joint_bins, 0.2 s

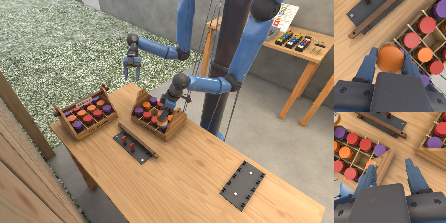R joints 38 -8 123 40 -102 -65, 419 -299 1076, 48 42 -77, 65 -76 0, 57. L joints -23 3 109 9 -93 -24, 472 12 1032, 25 -27 -93, -75 -66 -1, 49. Torso joints 845. Base. Camera 996 540 1759, -53 -50 -69, -69 72 1

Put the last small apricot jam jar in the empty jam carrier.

128 128 128 128 128 128 155 105 132 121 127 128 130 103 128 128 128 128
